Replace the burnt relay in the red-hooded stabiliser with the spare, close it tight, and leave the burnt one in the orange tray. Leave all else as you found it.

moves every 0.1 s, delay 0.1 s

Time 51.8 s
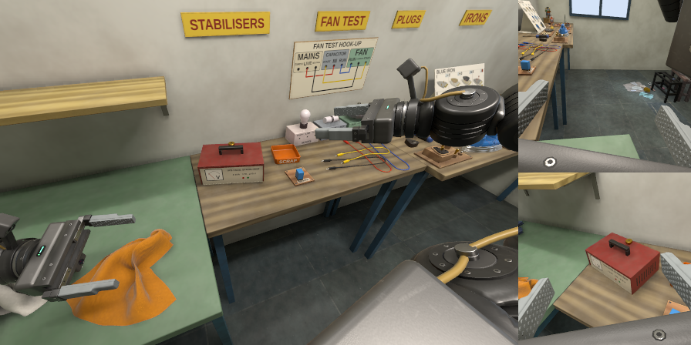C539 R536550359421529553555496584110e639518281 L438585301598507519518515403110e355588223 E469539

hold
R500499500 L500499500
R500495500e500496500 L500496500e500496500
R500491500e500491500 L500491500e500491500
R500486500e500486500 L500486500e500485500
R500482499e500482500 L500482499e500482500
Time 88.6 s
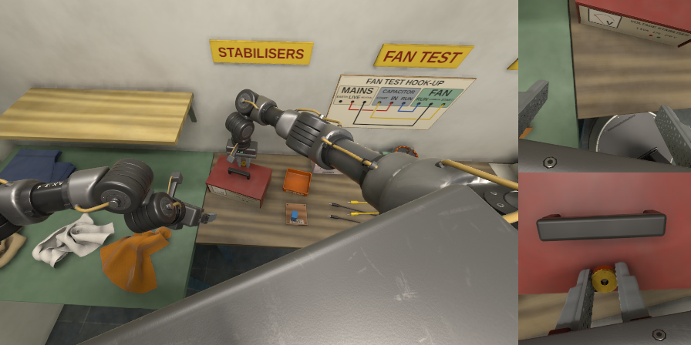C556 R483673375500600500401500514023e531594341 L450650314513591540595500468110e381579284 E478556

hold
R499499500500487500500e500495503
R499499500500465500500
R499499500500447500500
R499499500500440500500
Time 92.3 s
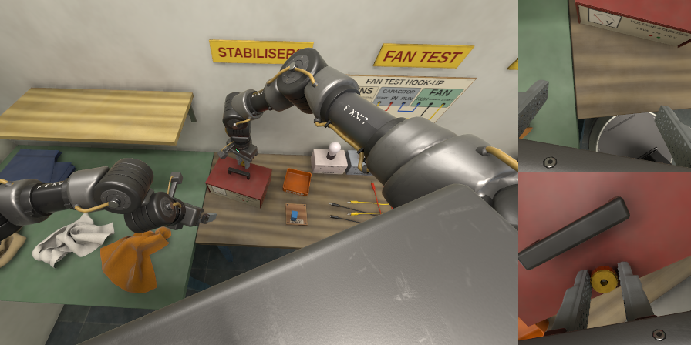C556 R482672375500600500417500555033e524563350 L450650314514591540595500468110e381579284 E478556

hold
R501500500500513500500
R501500500500535500500
R501500500500552500500
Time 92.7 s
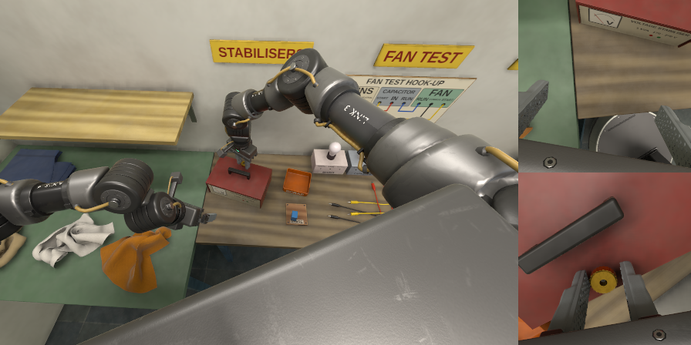C556 R483672375500600500429500571033e525564350 L450650314514591540595500468110e381579284 E478556

R501500500500559500500
R500501499500561500500
R500500500500562500500
R500500500500561500500
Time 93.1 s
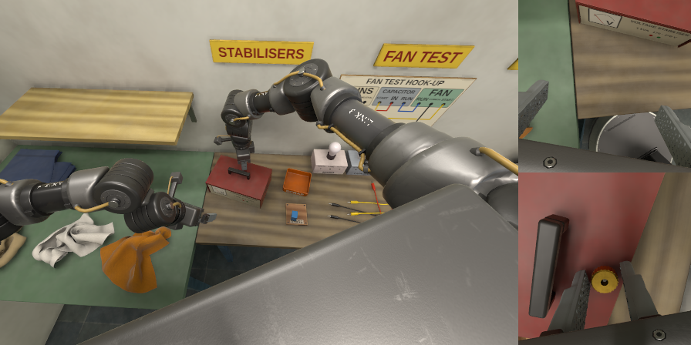C556 R483673375500600500503500600033e528570350 L450650314514591540595500468110e381579284 E478556

R500500500500561500500
R500500500500561500500
R500500500500561500500
R500500500500561500500
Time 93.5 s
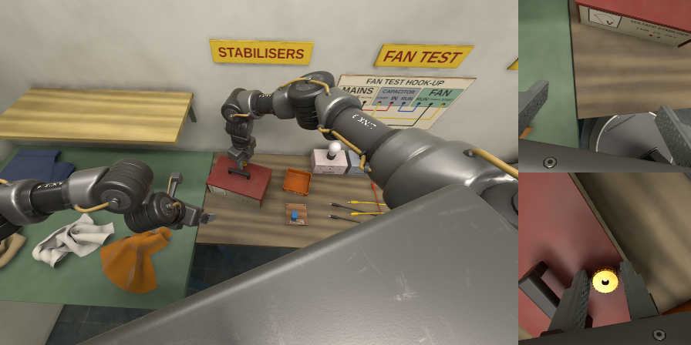C556 R483672375500600500576500565033e531575349 L450650314514591540595500468110e381579284 E478557

R500500499500561500500
R500500500500562500500
R500500500500562500500
R500501500499561500500
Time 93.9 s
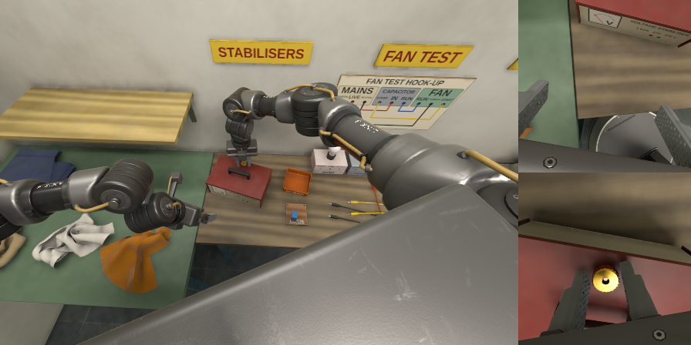C556 R483673375500600500599501487033e532580348 L450650314514591540595500468110e381579284 E478556

R500500500500561500500
R500500499500561499500
R500499499500561499500
R499500499500562500500
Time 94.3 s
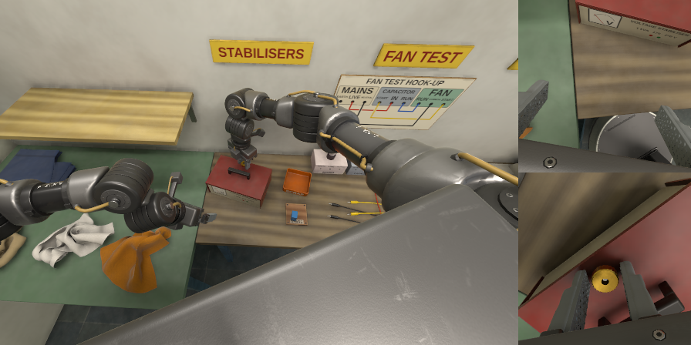C556 R483673375500600500558500418033e532585346 L450650314514591540595500468110e381579284 E478556

R500500500500562500500
R500501500500561500500
R500500500500561500500
R500500500500561500500
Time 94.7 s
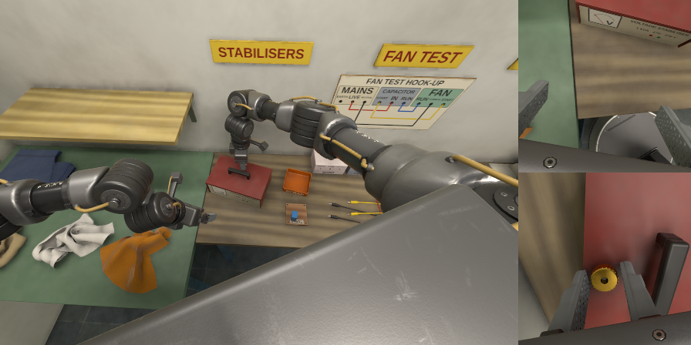C556 R483673375500600500478500402033e532588345 L450650314514591540595500468110e381579284 E478556

R501499500500562500500
R500500500500562500500
R500500500500561500500
R500500500500561500500
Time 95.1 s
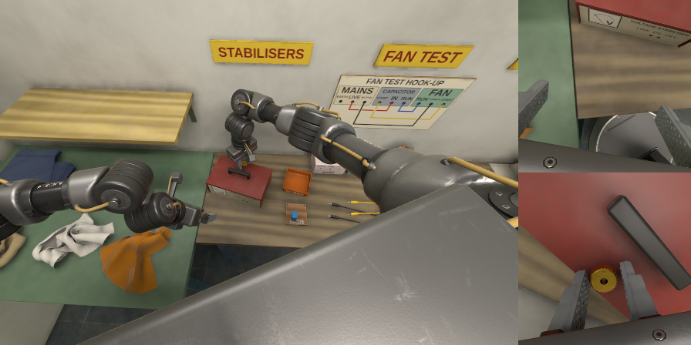C556 R483673375500600500413500450033e531591343 L450650314514591540595500468110e381579284 E478556

R500500499500561500500
R500500499500548500500
R500500500500527500500
hold
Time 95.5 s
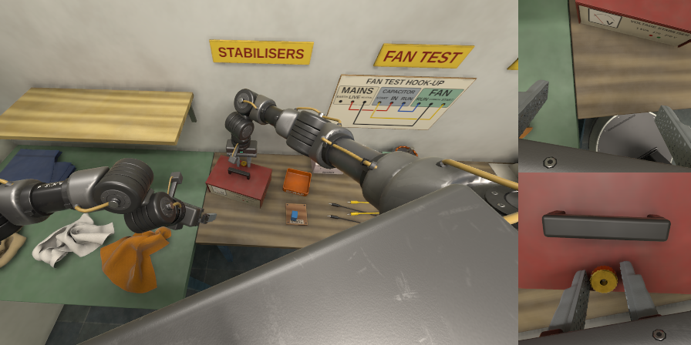C556 R483673375500600500401500513033e531594342 L450650314514591540595500468110e381579284 E478556

hold
R500499500500500500467
hold
hold
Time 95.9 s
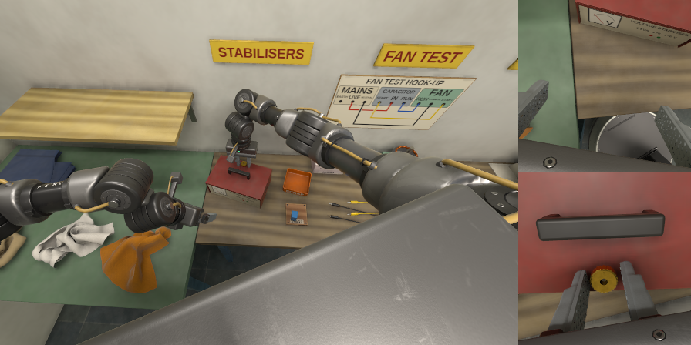C556 R483673375500600500401500514024e531594342 L450650314514591540595500468110e381579284 E478556

R499500500
R499500500500487500500
R499500500500465501500
R499499500500447501500e502491506
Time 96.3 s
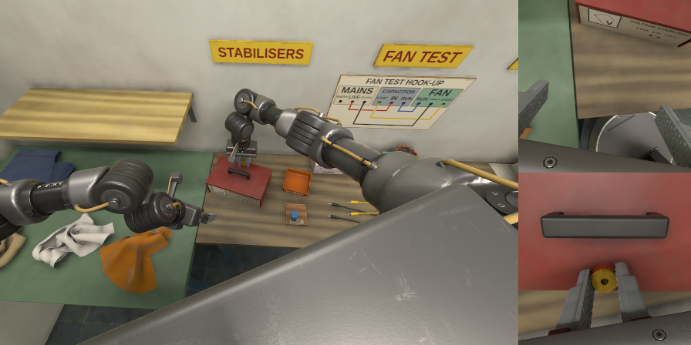C556 R483673375500600500400500495023e531593342 L450650315513591540595500468110e380579284 E478556

R499499500500440500500
R499499500500438500500
R499499500500438500500
R499499500500439501500e501485508
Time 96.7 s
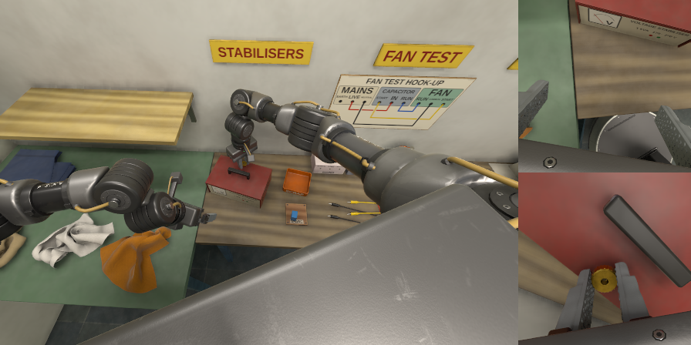C556 R483672375500600500436500423023e531589344 L450650314513591540595500468110e380579284 E478556

R499499500500439501500
R499499500500438500500e500483507
R499499500500438500500
R499499500500438500500
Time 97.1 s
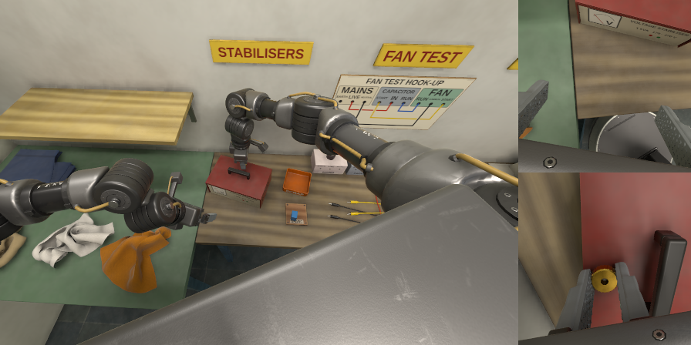C556 R483672375500600500514500401023e531583347 L450650314513591540595500468110e380579284 E478556

R499499500500439500500
R499499500500439500500
R499499500500439500500
R499499500500439500500
